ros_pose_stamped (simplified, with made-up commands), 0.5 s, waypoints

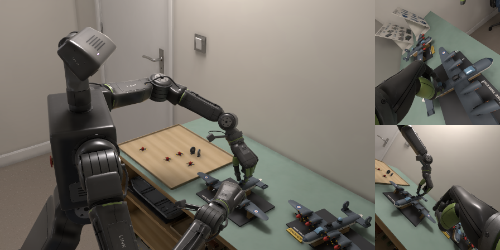R 440 -136 159, 45 47 -76, 55 53 65, 0, tips 21 44 80, 18 48 124, 6 44 74, -10 40 66, -22 38 59. L 572 59 86, 0 1 -100, -35 94 1, 4, tips 15 -33 124, 16 -59 126, 7 -45 64, -10 -42 57, -22 -41 52. Base. Camera -28 -1123 969, 28 85 -45, 95 -31 1
right_pose: {position: {x: 0.4398, y: -0.1355, z: 0.1586}, orientation: {x: 0.361, y: 0.866, z: 0.321, w: 0.126}}
right_gripper: {position: 0.0000}
right_thumb: {thumb_x: 0.0208, thumb_y: 0.0442, thumb_z: 0.0804}
right_index: {index_x: 0.0177, index_y: 0.0475, index_z: 0.1245}
right_middle: {middle_x: 0.0059, middle_y: 0.0438, middle_z: 0.0743}
right_ring: {ring_x: -0.0097, ring_y: 0.0400, ring_z: 0.0664}
right_little: {little_x: -0.0224, little_y: 0.0384, little_z: 0.0593}
left_pose: {position: {x: 0.5723, y: 0.0591, z: 0.0857}, orientation: {x: -0.175, y: 0.984, z: 0.004, w: 0.001}}
left_gripper: {position: 0.0039}
left_thumb: {thumb_x: 0.0151, thumb_y: -0.0332, thumb_z: 0.1242}
left_index: {index_x: 0.0156, index_y: -0.0592, index_z: 0.1256}
left_middle: {middle_x: 0.0067, middle_y: -0.0451, middle_z: 0.0642}
left_ring: {ring_x: -0.0104, ring_y: -0.0419, ring_z: 0.0570}
left_little: {little_x: -0.0217, little_y: -0.0412, little_z: 0.0518}
base: {forward: 0.0000, left: 0.0000, turn_left: 0.000}

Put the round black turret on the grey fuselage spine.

right_pose: {position: {x: 0.4399, y: -0.1358, z: 0.1585}, orientation: {x: 0.361, y: 0.866, z: 0.321, w: 0.126}}
right_thumb: {thumb_x: 0.0207, thumb_y: 0.0443, thumb_z: 0.0805}
right_index: {index_x: 0.0171, index_y: 0.0474, index_z: 0.1246}
right_middle: {middle_x: 0.0061, middle_y: 0.0439, middle_z: 0.0751}
right_ring: {ring_x: -0.0097, ring_y: 0.0400, ring_z: 0.0663}
right_little: {little_x: -0.0224, little_y: 0.0384, little_z: 0.0592}
left_pose: {position: {x: 0.5722, y: 0.0607, z: 0.0839}, orientation: {x: -0.176, y: 0.984, z: 0.004, w: 0.002}}
left_gripper: {position: 0.0000}
left_thumb: {thumb_x: 0.0157, thumb_y: -0.0400, thumb_z: 0.1222}
left_index: {index_x: 0.0166, index_y: -0.0528, index_z: 0.1233}
left_middle: {middle_x: 0.0067, middle_y: -0.0450, middle_z: 0.0640}
left_ring: {ring_x: -0.0106, ring_y: -0.0421, ring_z: 0.0567}
left_little: {little_x: -0.0211, little_y: -0.0403, little_z: 0.0524}
base: {forward: 0.0000, left: -0.0001, turn_left: 0.000}
